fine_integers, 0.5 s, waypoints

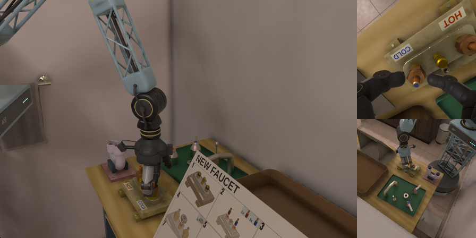R 619 -161 881, 0 0 -100, 27 96 0, 37, tips 0 -31 158, 30 124 157, 0 29 160, -30 125 157. Camera 597 -1047 1453, 11 93 -36, 99 -12 -1
61886,-16111,88107,4214,31124,8,3651,0,-3115,15775,3034,12435,15713,0,2866,15982,-3034,12456,15716

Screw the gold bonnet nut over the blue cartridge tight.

61901,-16134,88118,4229,31124,10,2658,0,-2616,15775,3034,12338,15809,0,2142,15898,-3034,12401,15767
